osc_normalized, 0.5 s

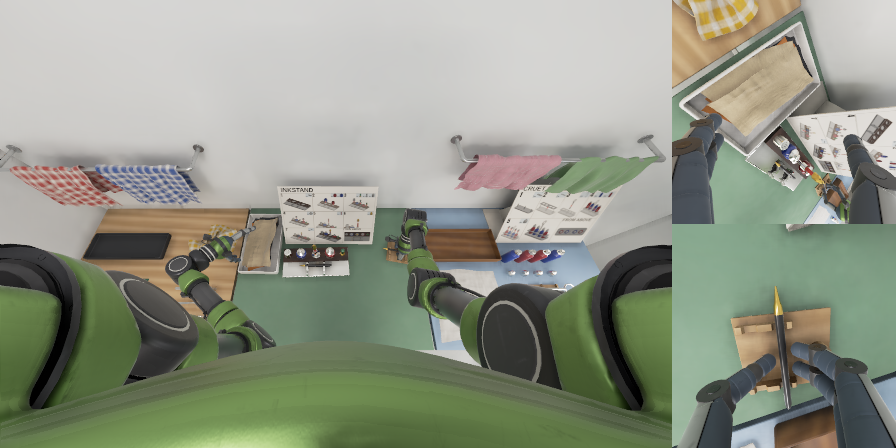R 469 -293 30, 12 -2 -99, 97 -19 12, 17, tips 0 -17 146, 12 16 147, -12 16 147. L 435 369 187, 47 -31 -83, 64 -53 56, 126, tips 0 75 145, 12 -74 147, -12 -74 147. Base. Head 0 63. Camera 97 0 1019, 46 0 -89, 0 -100 0

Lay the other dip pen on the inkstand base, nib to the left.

[-0.003, 0.001, -0.014, 0.000, 0.000, 0.000, 0.92, 0.000, 0.036, 0.000, 0.000, -0.038, 0.000, 0.000, -0.033, 0.001, 0.000, 0.000, 0.000, 0.000, 0.000, 0.000, -1.00, 0.000, 0.000, 0.000, 0.000, 0.000, 0.000, 0.000, 0.000, 0.000, 0.000, 0.000, 0.000, 0.000, 0.000]
